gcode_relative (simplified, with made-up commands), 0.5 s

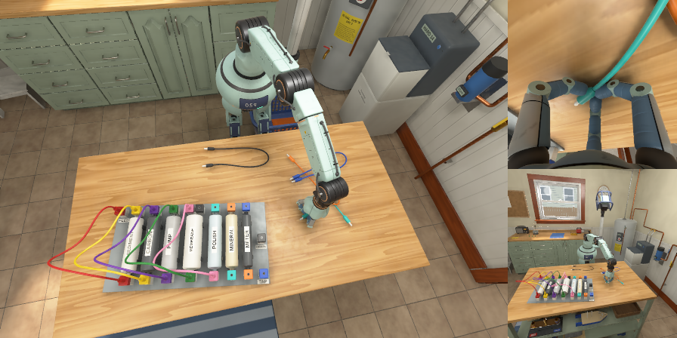R 683 103 1, 5 -7 -100, 81 58 -1, 9, tips 0 -16 132, 9 7 130, -5 9 129. Base. Camera 884 -197 937, -42 12 -90, 19 98 4

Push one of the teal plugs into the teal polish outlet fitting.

G91 G1 X-0.2 Y0.0 Z29.2 A0.0 B0.0 C0.0 S0.0
M100 (thumb) 0.0 -3.0 2.2
M100 (index) 3.5 1.7 3.1
M100 (middle) -3.1 2.0 3.0
